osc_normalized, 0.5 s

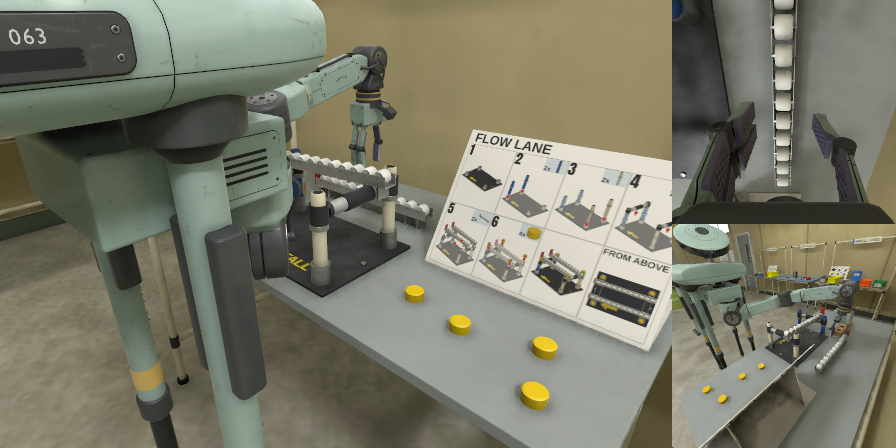R 819 283 148, 0 0 -100, 100 -3 0, 60. Base. Camera -71 -458 485, 65 63 -42, 69 -72 -2

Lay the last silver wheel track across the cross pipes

[-0.005, -0.007, -0.162, 0.000, 0.000, 0.000, 0.00, 0.000, 0.000, 0.000]
